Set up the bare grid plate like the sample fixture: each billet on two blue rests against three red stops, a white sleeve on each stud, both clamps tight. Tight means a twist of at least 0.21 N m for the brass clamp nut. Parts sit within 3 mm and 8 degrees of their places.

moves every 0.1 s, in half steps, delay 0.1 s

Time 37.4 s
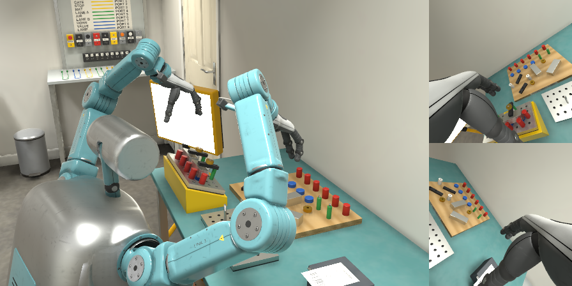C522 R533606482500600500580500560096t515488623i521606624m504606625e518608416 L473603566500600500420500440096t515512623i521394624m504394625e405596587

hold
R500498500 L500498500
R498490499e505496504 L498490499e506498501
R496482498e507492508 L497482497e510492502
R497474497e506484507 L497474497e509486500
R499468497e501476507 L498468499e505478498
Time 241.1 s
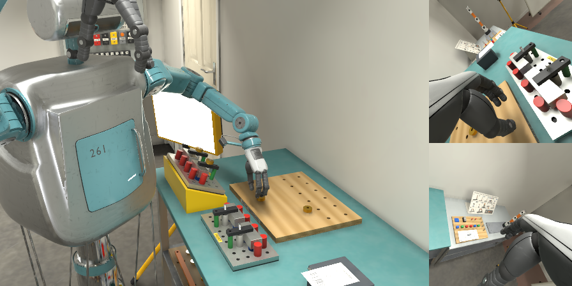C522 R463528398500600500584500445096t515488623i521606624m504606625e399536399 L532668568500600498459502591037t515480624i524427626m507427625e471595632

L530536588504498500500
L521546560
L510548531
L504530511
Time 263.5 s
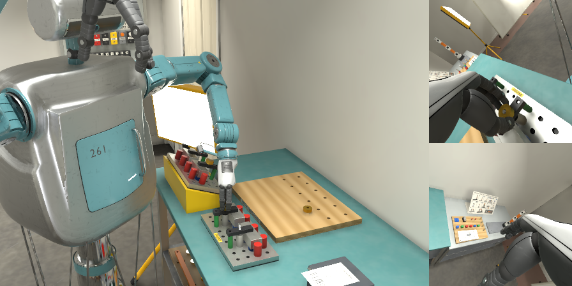C522 R463528397500600500584500445096t515488623i521606624m504606625e399536399 L504670545500600500502500600021t516473623i524438626m506437625e497573620

L501500503500546500500t501475492i497517494m499516494
L502500501500552500500e528494469
L502500501500556500500e536486459
L502500501500558500500i497517494e543480449
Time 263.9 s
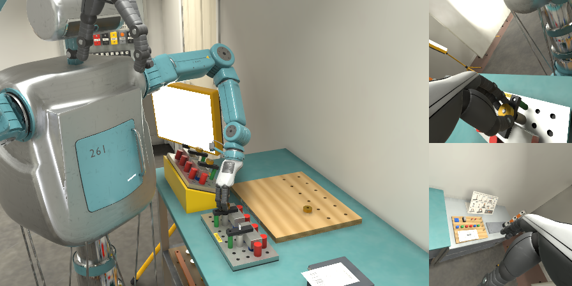C522 R462528398500600500584500445096t515488623i521606624m504606625e399536399 L504670545500600500538500593019t517473624i524438625m505438625e504571614

L504500502500558500500e545478444
L504500502500558500500e542478436
L502500501500558500500e541476429
L502500501500558500500t499475491e540470417
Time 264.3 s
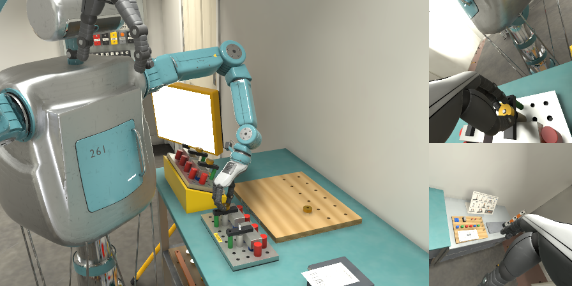C522 R462528398500600500584500445096t515488623i521606624m504606625e399536399 L504670545500600500573500569019t518473624i524439626m505438625e513566600

L503500499500550500500e532474425
L504500500
L504500500501508498500
Lt496474491m501513494
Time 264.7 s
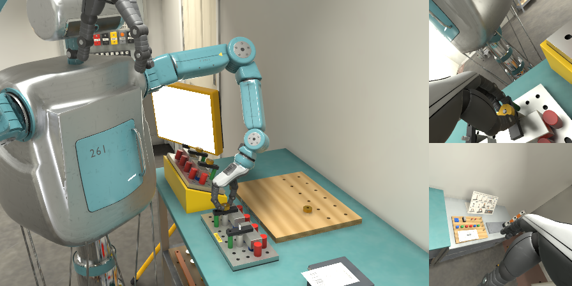C522 R462528397500600500584500445096t515488623i521606624m504606625e399536399 L504670545500600500588500547019t519473624i524439626m505439625e517563591

hold
L504500502500498500500t497484495i498510496m500508496
L504500502500490500500t500497499i500502499m499502499
L504502502500480500500t500501500i500499500m498500500
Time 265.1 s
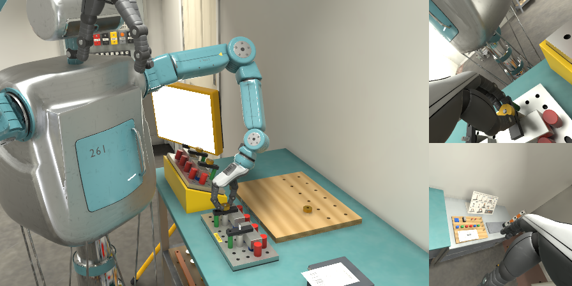C522 R462528397500600500584500445096t515488623i521606624m504606625e399536399 L504670545500600500588500548020t518473624i524438626m506438625e517563592

L504502502500466500500t501502500i500499500m499499500
L504500502501446498500t501502500i499498500m499499500
L504500502501424498500t500503500i499498500m500499499
L501500503500410500500t499503500i499494499m500496499e454514578
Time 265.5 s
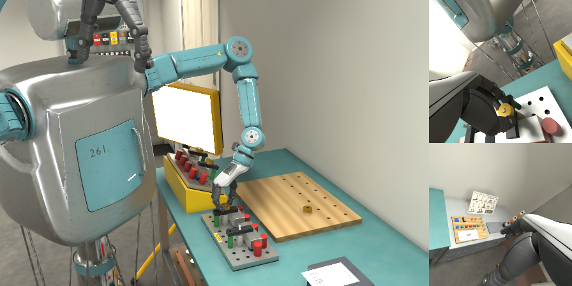C522 R463528397500600500584500445096t515488623i521606624m504606625e399536399 L505670545500600501568499573025t519475624i524435626m505434626e512563601

L502500501500404500500t498501500i499495499m501495499
L499500497498404499500t497499500i499496499m502496499
L499498497498404499500i500499500m502498500e492484507
L498500499498410499500m501500500
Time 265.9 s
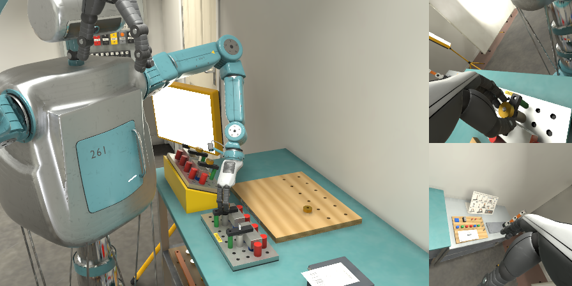C522 R463528398500600500584500445096t515488623i521606624m504606625e399536400 L505670545500600500504500600032t516477624i523429625m506430625e506562609

L500500500500424500500i501502500
L501502503500446500500
L502500501501474498500i500501500
hold
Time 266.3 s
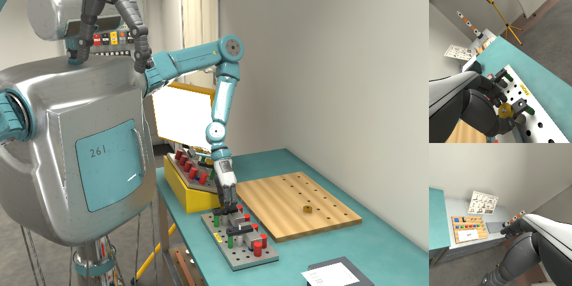C522 R463528397500600500584500445096t515488623i521606624m504606625e399536399 L505670545500600500456500590030t516476624i524431625m507430625e508563608

L500500500500500500500
hold
hold
L500500500500524500500t499497500i500504500m500504500
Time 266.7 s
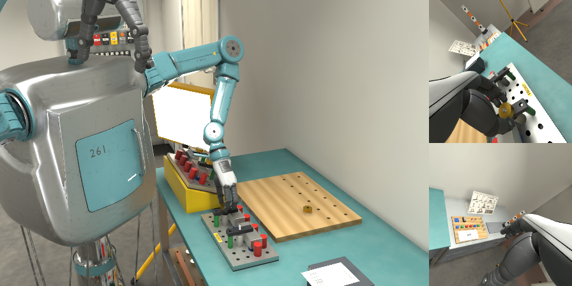C522 R463528398500600500584500445096t515488623i521606624m504606625e399536399 L505670545500600500455500589030t516476624i524431625m507430625e508563608

L501500498500550500500
L501500498500560500500i500504500m500504500
L500500500500560500500t500497500i500504500m500504500
L500500500500558500500t500502500i500499500m500504500
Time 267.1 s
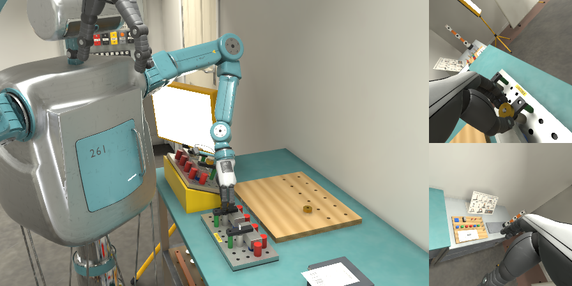C522 R463528397500600500584500445096t515488623i521606624m504606625e399536399 L505670545500600500488500599025t515474624i524434625m506434625e507562609

L500500500500558500500t501491498i499504499m500504499
L500500500500560500500t502480494i498509497m499508496e494528513
L500500500500560500500t502470489i498514495m499511494e505522498
L500500500499558502500t501473490
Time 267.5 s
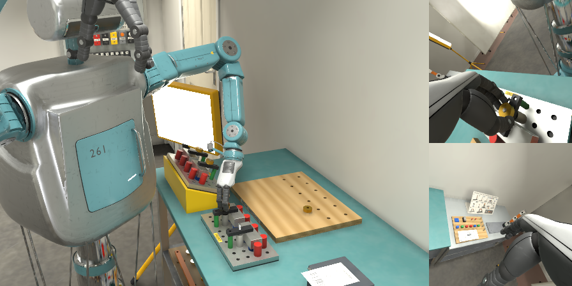C522 R463528398500600500584500445096t515488623i521606624m504606625e399536400 L505670545501600500533500595021t517472624i523435625m506436625e506567611

L498498499501558503500t499473490i499515495m500511495
L496498500502560501500t500475491i498516495m500510496e534494454
L496498500500560500500i498517495e539480434
L495500502500560500500e540472422
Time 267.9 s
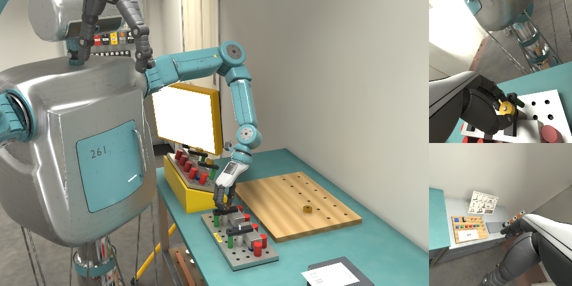C522 R463528397500600500584500445096t515488623i521606624m504606625e399536399 L505670545501600500570500571019t517470623i524434625m506438624e512567601

L495500502502556501500e537474420
L496498505502536501500
hold
L495500506t497475490m500507497
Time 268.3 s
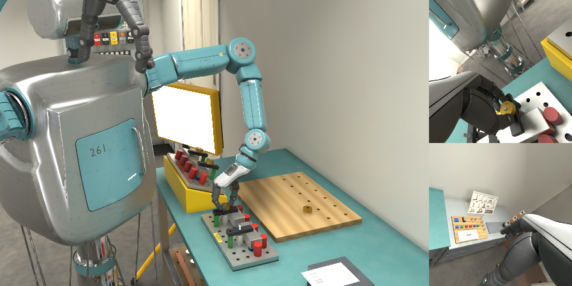C522 R463528397500600500584500445096t515488623i521606624m504606625e399536399 L505670544500600499589500546019t518470623i523433626m505439624e517564591

hold
L495500506502504501500
L496500505502522501500e512486459
L494500504502542501500e520476423
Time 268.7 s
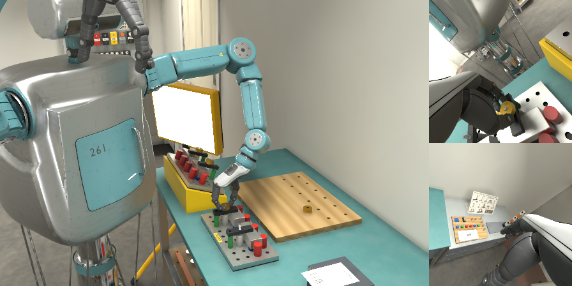C522 R463528397500600500584500445096t515488623i521606624m504606625e399536399 L505670544500600499590500543019t518470623i523433626m505439624e518563588

L493500506502552501500t496475490m501507497e518472413
L495500506503552499500e512476411
L495500506503540499500e506482428
L496500509502528501500e502488457
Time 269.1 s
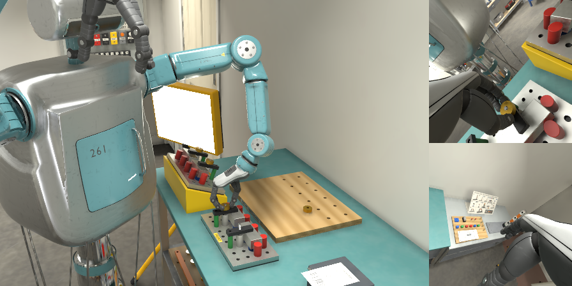C522 R463528397500600500584500445096t515488623i521606624m504606625e399536399 L505670544500600499600500509019t518471624i523433626m506440623e521558571

L499500502500488500500t495474490m500505498e498502523
hold
hold
hold
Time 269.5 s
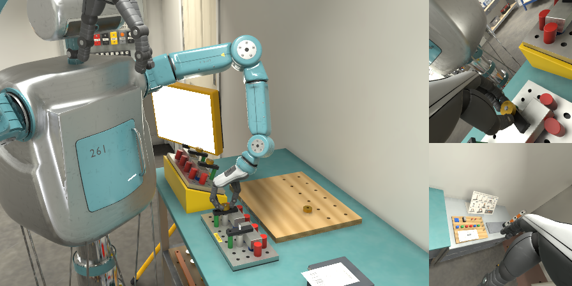C522 R463528398500600500584500445096t515488623i521606624m504606625e399536399 L505670544500600498599500513019t516471623i524434626m506440624e521559574

hold
L499498502500486500500t497487496i499509498m500503499
L499498502500472500500t499500500i500501500m499500500e494508541
L497498501501472498500t500501500i500499500m500499500e492506547
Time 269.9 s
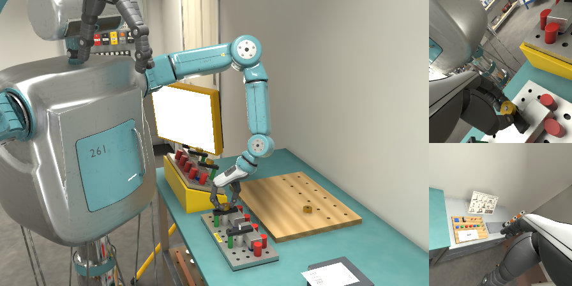C522 R463528398500600500584500445096t515488623i521606624m504606625e399536399 L505670544500600499598500519019t515471624i524433626m506439624e520560578

L498498499501478498500t501501500i500498500m500498500e492506542
L500498500t501501500i500497500m500498500
L499496502500496500500t501501500i500496500m500497500e496504518
L499496502t501507500i500494500m500491501e496506518
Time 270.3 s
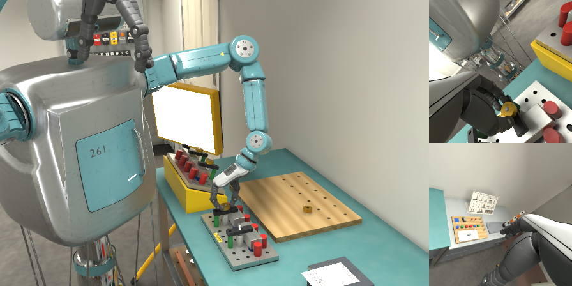C522 R463528398500600500584500445096t515488623i521606624m504606625e399536399 L505669544501600499595500532024t516474624i524431626m505437624e519561584

L500490500t500508500i500496500m501491501
L501472498500498500500t499505500
L502452501500492500500m501496500
L508438506500484500500t499499500
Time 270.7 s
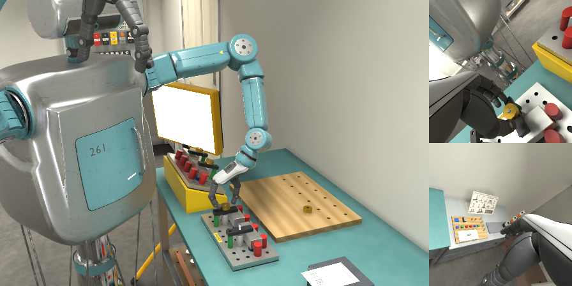C522 R463528398500600500584500445096t515488623i521606624m504606625e398536399 L505665544501600499594500533038t516481624i524427626m506428625e517557589

L516434514500476500500m500499500
L524456520500476500500e468490560
L529484522500480500500
L521498516501488503500
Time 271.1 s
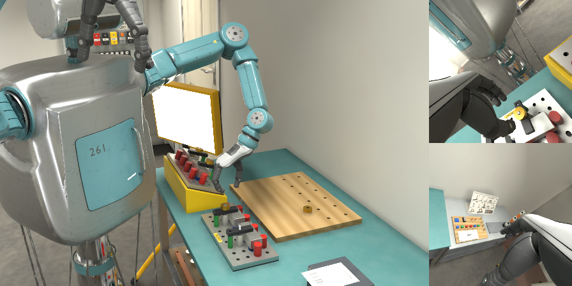C522 R462528398500600500584500445096t515488623i521606624m504606625e399536399 L509654547501600499588499548038t515480624i524427626m506427625e510554601

hold
hold
L500500500501500498500
hold
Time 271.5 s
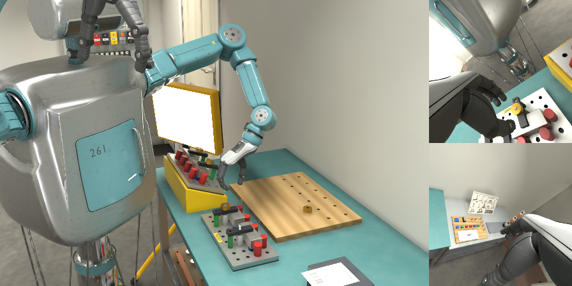C522 R463528397500600500584500445096t515488623i521606624m504606625e399536399 L511654548500600499586500551038t515480624i524427626m506427625e510555601

hold
hold
L506498501500498500500
L520496505500494496500
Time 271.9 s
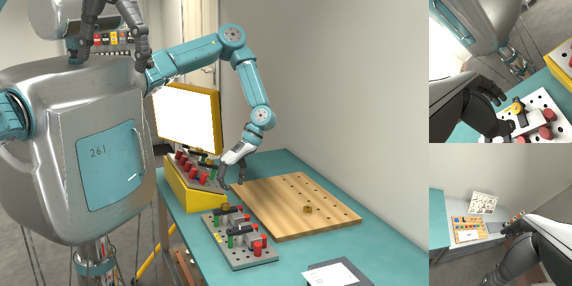C522 R463528397500600500584500445096t515488623i521606624m504606625e399536399 L511653549501600499585500552038t515480624i524427626m506427625e510554601

L538494513500488491500
L558490522501482487500e481508533
L574486531501476483500e474514543
L586482542500468480500e469518548
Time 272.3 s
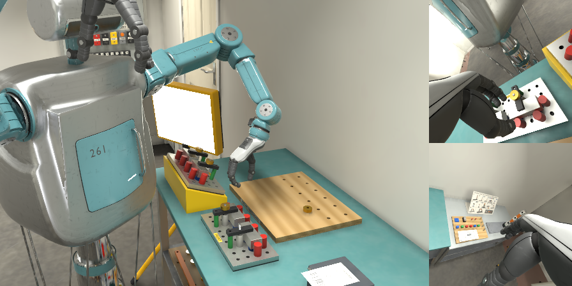C522 R463528397500600500584500445096t515488623i521606624m504606625e399536399 L523651553510599500578492563038t515480624i524427626m506427625e506556608

L594480549500462480500e467524549
L595482557499458482500e464538550
L594488565499452484500e463550547
L588494567498450486500e466560540
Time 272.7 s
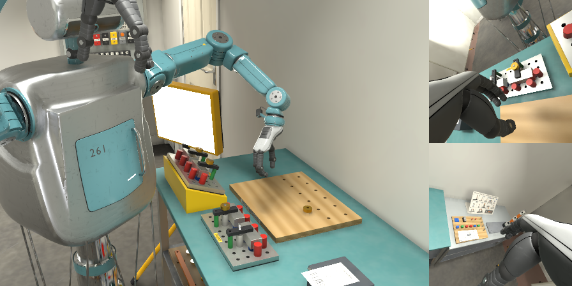C522 R463528397500600500584500445096t515488623i521606624m504606625e399536399 L544647566522597505552484584038t515480624i524427626m506427625e498564619

L579502563495448491500e470572532
L570514554494448495500e475580517
L562526542491448500500e484584506
L555534523489452504500e496588489
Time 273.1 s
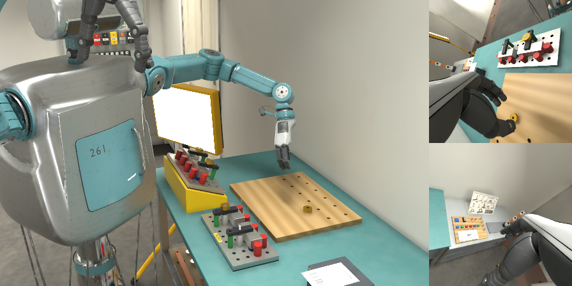C522 R462528398500600500584500445096t515488623i521606624m504606625e399536399 L559650578523597508516488598038t515480624i524427626m506427625e493581623

L546540506490456508500e501582478
L539542487491462511500e511576466
L535542472491466511500e516568459
L529538460490472513500e519558454
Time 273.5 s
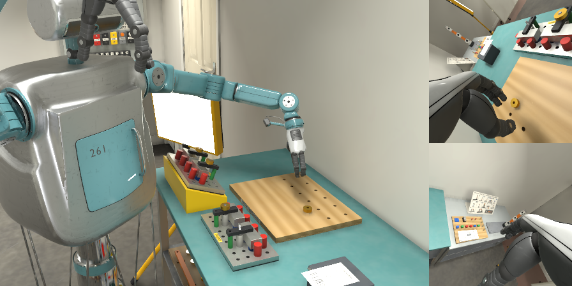C522 R463528398500600500584500445096t515488623i521606624m504606625e399536399 L568659576512599505487496599038t515480624i524427626m506427625e495598616

L523532454492478514500e520546452
L521524450495482511500e522534453
L516518455496486509500e518526460
L511512461497490507500e515518467
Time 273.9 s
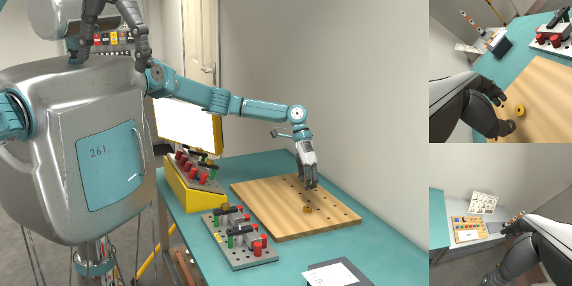C522 R463528398500600500584500445096t515488623i521606624m504606625e399536399 L572665566502600501473499596038t515480624i524427626m506427625e500607606

L508508473498494505500
L504504486
hold
hold
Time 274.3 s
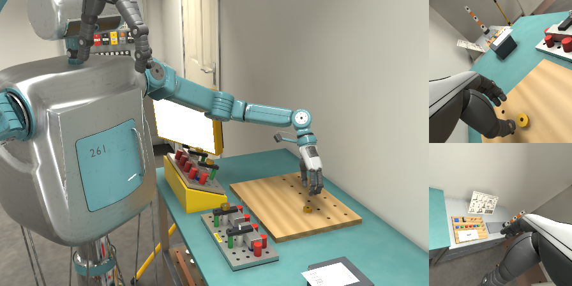C522 R463528398500600500584500445096t515488623i521606624m504606625e399536399 L573666562500600500471500596038t515480624i524427626m506427625e501608603

hold
L500524500
L500548500
L500558500
L502554501
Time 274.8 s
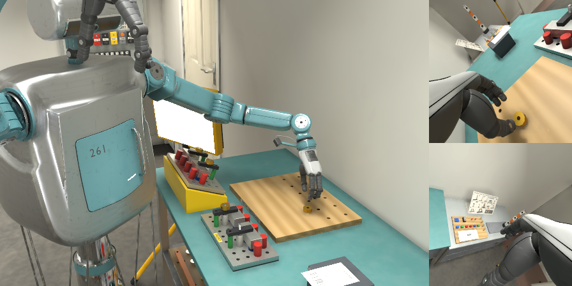C522 R463528398500600500584500445096t515488623i521606624m504606625e399536399 L573672562500600500471500596038t515480624i524427626m506427625e501611599

L501534498
hold
hold
hold
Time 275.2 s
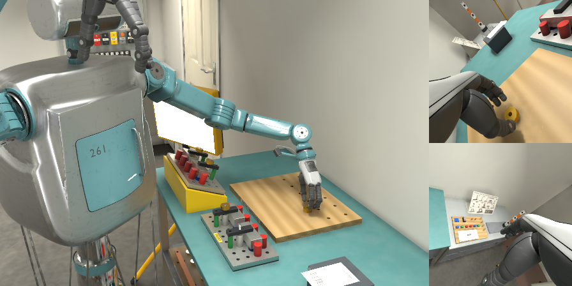C522 R463528398500600500584500445096t515488623i521606624m504606625e399536399 L573678562500600500471500596038t515480624i524427626m506427625e502613597

L501514503t500498500i500504499m500502500
L501526503t500496500i500507499m500505500
L500524500
L500516500t500496500i500504500m500505500
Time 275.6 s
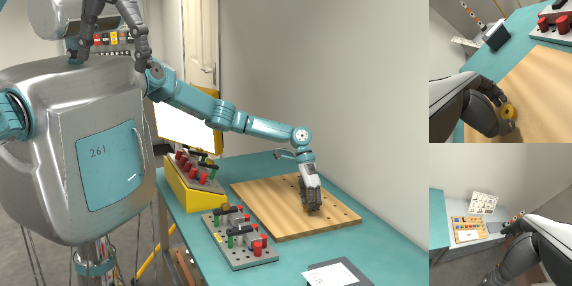C522 R463528398500600500584500445096t515488623i521606624m504606625e399536399 L573682562500600500471500596030t515477624i524432625m506431625e502614594

Li500503500m500505500
L500502500t500497500i500503500m500505500
Lt500497500i500504500m500505500
Lt500501500i500504500m500499500
Lt500497499i499500500m500502499
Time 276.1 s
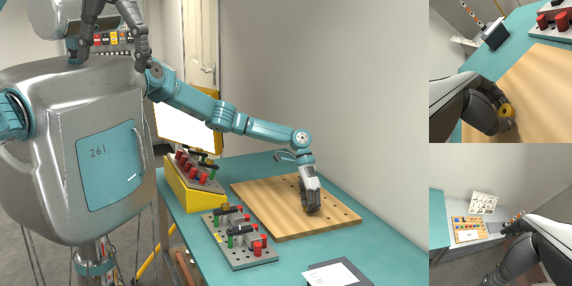C522 R463528398500600500584500445096t515488623i521606624m504606625e399536399 L573683562500600500471500596024t515475624i524436625m506436626e502614594

Lt501489498i499503499m500505498
Lt502482496i499505498m500508497
Lt501487497m500506498
L500494500t501487497i499506499m499508498
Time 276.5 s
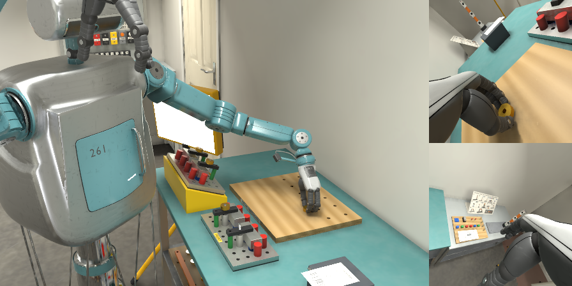C522 R463528398500600500584500445096t515488623i521606624m504606625e399536399 L573683562500600500471500596021t516472624i523436625m507436625e502614594

L498484499
L492466494i499507498m499508497
L479450484498502499500t500486497
L454446466498504499500t500485496
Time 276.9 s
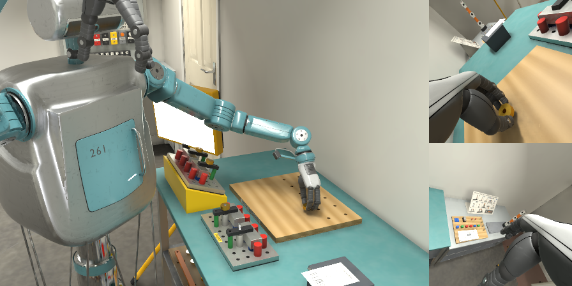C522 R463528398500600500584500445096t515488623i521606624m504606625e399536399 L572678561500600500471500596021t516473624i523437625m506436625e500613600

L431452449500504500500t501483495i499507498m500508497
L418462438500506500500t501481494m500509496
L414470434499506502500i499508498
L414474434499506502500m500510496
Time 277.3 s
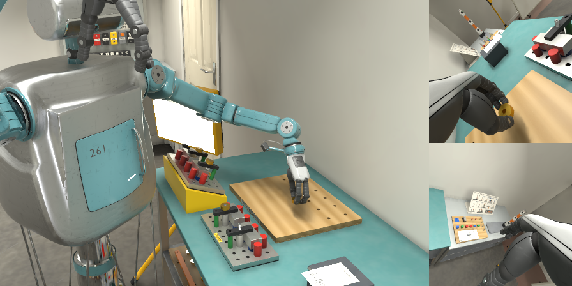C522 R463528398500600500584500445096t515488623i521606624m504606625e399536399 L557669550501600501475500597021t515472624i523437625m506436625e493609611

L415474435e489482524
L414474434497504501500
L414476434497506501500
L415476435499506502500
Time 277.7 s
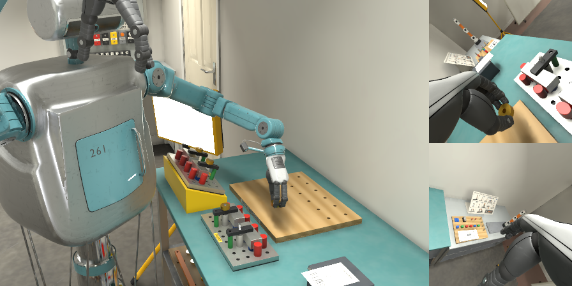C522 R463528398500600500584500445096t515488623i521606624m504606625e399536399 L538663535501600500478500597020t515472624i524437625m506436625e491607615

L415478435499506502500
L415486435499506502500
L422498440
L447518458500504500500
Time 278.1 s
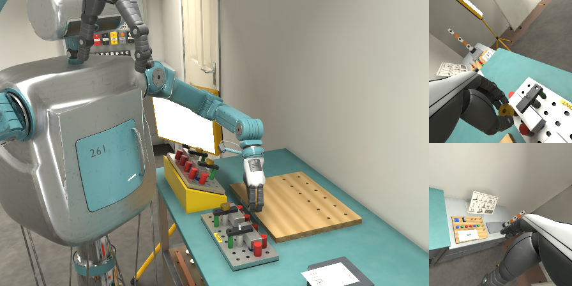C522 R463528398500600500584500445096t515488623i521606624m504606625e399536399 L520659521500600500482500598020t515472624i524437625m506436625e490613611

L471534478
L488526492
hold
hold
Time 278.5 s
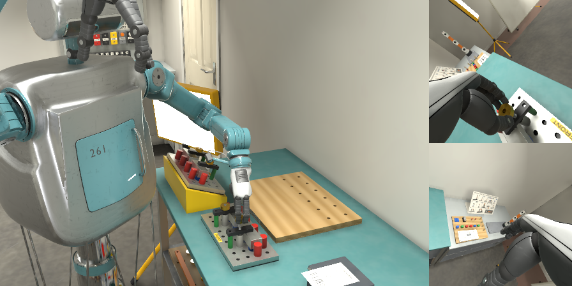C522 R463528398500600500584500445096t515488623i521606624m504606625e399536399 L514664517501600500483500599020t515472624i524437625m506436625e489617609

hold
L503500499
L503502499
L500504500
L500508500
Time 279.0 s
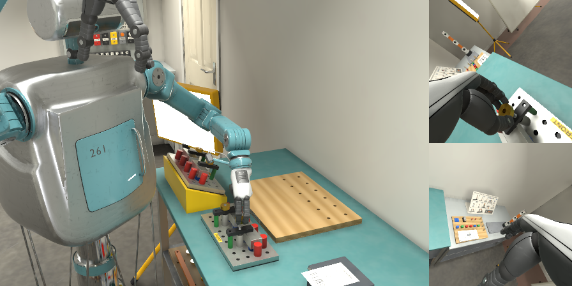C522 R463528398500600500584500445096t515488623i521606624m504606625e399536399 L514665517500600500483500599020t515472624i524437625m506436625e489617608

L500508500
L500508500
L500510500
L500510500
